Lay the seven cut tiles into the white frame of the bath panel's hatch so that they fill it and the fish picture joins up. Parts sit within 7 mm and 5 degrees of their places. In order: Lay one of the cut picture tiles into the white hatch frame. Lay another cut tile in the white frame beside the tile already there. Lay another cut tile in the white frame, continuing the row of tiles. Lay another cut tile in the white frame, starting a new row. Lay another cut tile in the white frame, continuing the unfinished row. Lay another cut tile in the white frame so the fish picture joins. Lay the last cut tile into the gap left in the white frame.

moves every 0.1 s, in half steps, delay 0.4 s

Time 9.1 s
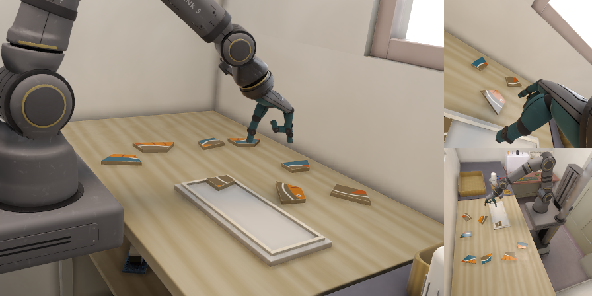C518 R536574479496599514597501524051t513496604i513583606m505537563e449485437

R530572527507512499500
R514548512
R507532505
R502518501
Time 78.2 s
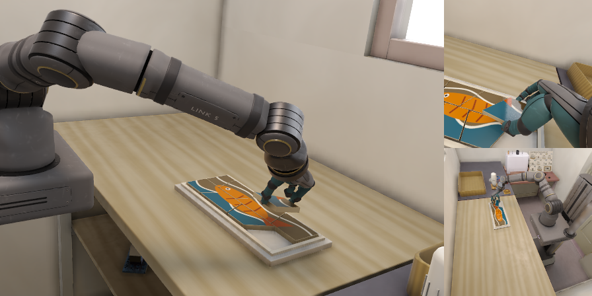C518 R537591443469586540590512543029t513510604i512567605m506538553e454526413

R500514500
hold
hold
hold
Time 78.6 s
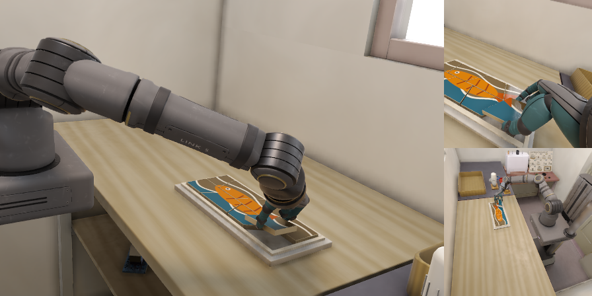C518 R535597435471588538584504554029t513510604i512567605m506538553e453535409

R497506501
R497510501498498499500
R497512501
R500512500
R499508502
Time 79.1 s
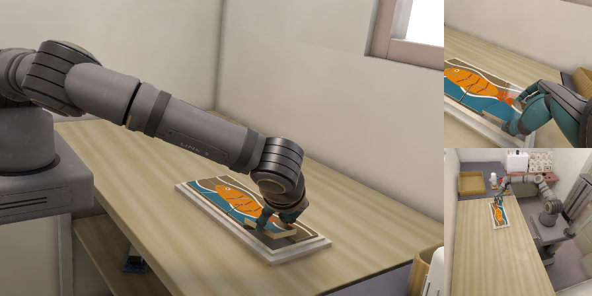C518 R535598436471588538584504554029t513510604i512567605m506538553e453536409

hold
R497506501506500491500
R496506498510500485500
R496506498510498485500
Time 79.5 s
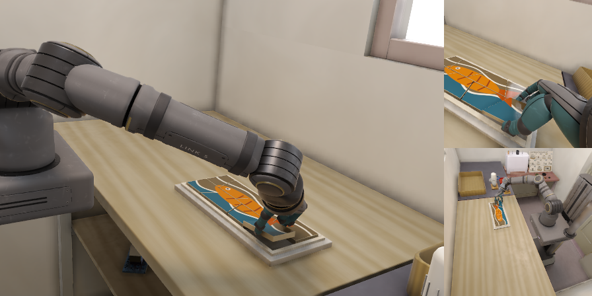C518 R534599436471588537583504555029t513510604i512567605m506538553e453536409

hold
hold
hold
Rt500511499i501489499
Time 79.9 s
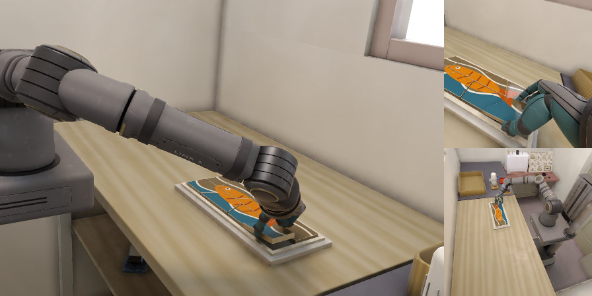C518 R534600436474588539583500555029t513510604i512567605m506538553e452537408

Rt500504500i500496500
Rt500499500i500501500
Rt500499500i500501500
Rt500498500i500502500
Rt500498500i500502500
Rt500495500i500506500m500500501
Rt500490500i500510500m500499505
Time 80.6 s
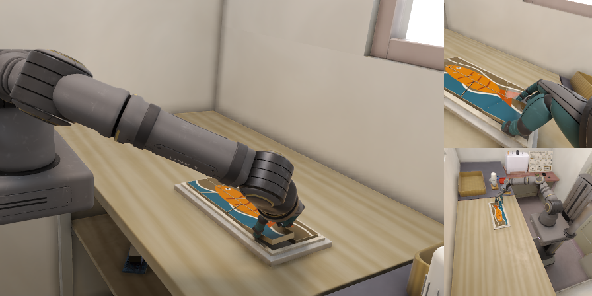C518 R534600436477588541583495556031t512509604i512568606m506538553e450538406

Rt500488500i500512500m500498506
Rm500499506
Rm500500505
hold
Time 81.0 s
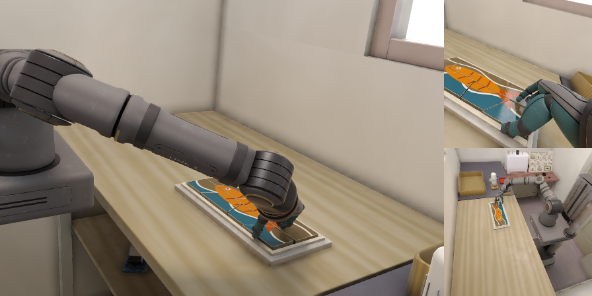C518 R534600436477588541583495556035t512507604i512571606m506538553e450538406

R500498500m500500503
R500478500e493492497
R500450500
R495414502
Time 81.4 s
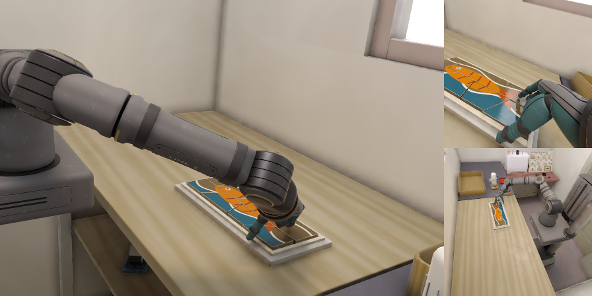C518 R534600436477588541583495556051t512496604i512583606m506536559e450538406

R483388504
R453388509499500502500
R423406514498500504500
R395444520498500506500
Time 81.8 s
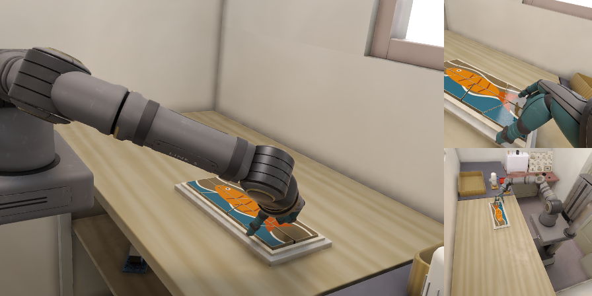C518 R534597436477588542583495556052t512495604i512583606m506536562e450537406

R384474524498500506500e396442486
R390496522498500506500
R408502519
R436504513
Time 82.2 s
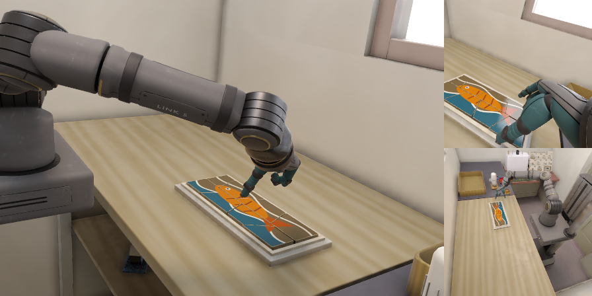C518 R528579437477588541583496556052t512495604i512583606m506536562e442525405

R462504508
hold
R495502502
hold
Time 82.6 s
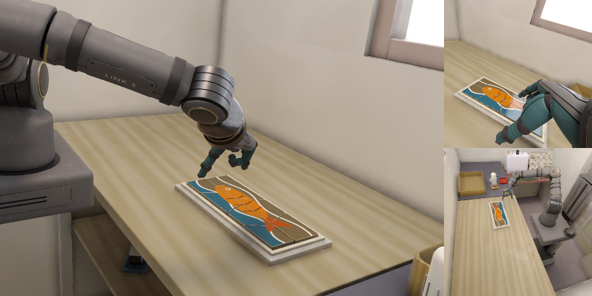C518 R511575440475588540583499555052t512495604i512583606m506536562e425516404

R500502500499500502500
hold
hold
hold
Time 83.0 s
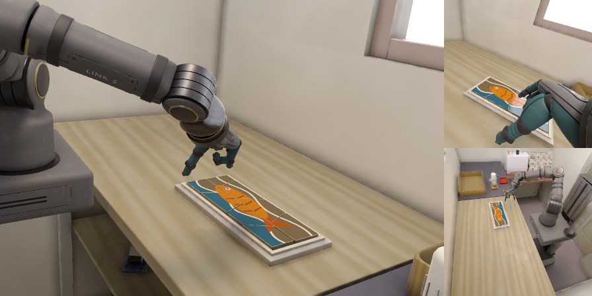C518 R504575442474588540583499555052t512495604i512583606m506536562e421515404

R501502503
hold
hold
hold
hold
